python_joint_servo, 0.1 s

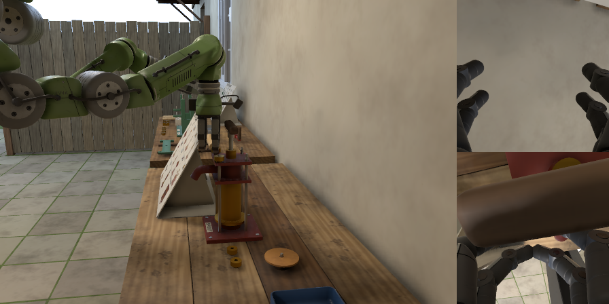R joints -25 19 58 36 120 148 -107, 555 24 231, 0 0 -100, -31 -95 0, 20, tips 18 -18 146, 18 18 146, -18 5 143, -18 -6 142. L joints -6 -54 87 90 0 -71 -53, 565 218 377, 89 19 -41, -21 98 0, 102, tips 18 59 146, 18 -59 146, -18 -59 146, -18 59 146. Torso joints 795. Base. Camera 323 -951 482, 27 93 -25, 96 -28 0
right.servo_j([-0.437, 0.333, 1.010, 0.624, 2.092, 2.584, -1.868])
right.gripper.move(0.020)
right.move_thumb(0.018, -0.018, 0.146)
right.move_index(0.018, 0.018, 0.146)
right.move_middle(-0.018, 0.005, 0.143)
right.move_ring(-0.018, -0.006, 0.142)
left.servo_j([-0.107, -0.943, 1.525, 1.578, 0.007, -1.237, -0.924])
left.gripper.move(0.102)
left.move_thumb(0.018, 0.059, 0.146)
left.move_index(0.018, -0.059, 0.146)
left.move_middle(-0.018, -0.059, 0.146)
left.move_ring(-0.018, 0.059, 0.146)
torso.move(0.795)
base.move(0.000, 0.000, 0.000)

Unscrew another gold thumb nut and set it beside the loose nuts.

right.servo_j([-0.437, 0.333, 1.011, 0.625, 2.091, 2.585, -1.868])
right.gripper.move(0.004)
right.move_thumb(0.018, 0.006, 0.136)
right.move_index(0.018, -0.015, 0.130)
right.move_middle(-0.018, -0.016, 0.130)
right.move_ring(-0.018, 0.014, 0.130)
left.move_thumb(0.018, 0.058, 0.147)
left.move_index(0.018, -0.059, 0.147)
left.move_middle(-0.018, -0.059, 0.147)
left.move_ring(-0.018, 0.059, 0.147)
